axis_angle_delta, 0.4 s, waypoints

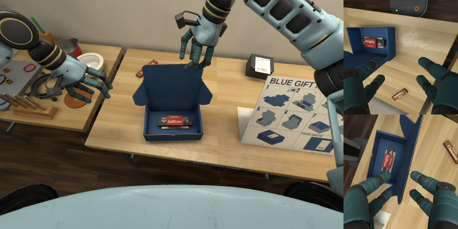R 490 -60 315, -2 30 -95, 96 26 6, 31, tips 19 -24 131, 19 24 131, -19 24 131, -19 -24 131. L 415 236 253, 0 -34 -94, 0 94 -34, 58, tips 18 37 131, 19 -37 131, -19 -37 131, -19 37 131. Base. Head 0 60. Camera 121 0 631, 49 0 -87, -1 -100 0

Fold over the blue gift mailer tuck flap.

right position: 0.5 1.6 -0.3; rotation: 0.41 0.27 -0.87 17.2; gripper: 3.2; index: 0.0 0.1 0.0; middle: 0.0 0.0 0.0; ring: 0.0 0.0 0.0
left position: -0.1 0.1 0.0; rotation: -0.78 -0.62 -0.06 0.1; gripper: 5.8; thumb: 0.0 0.0 0.0; index: 0.0 0.0 0.0; middle: 0.0 0.0 0.0; ring: 0.0 0.1 0.0
base: 0.0 0.0 0.0
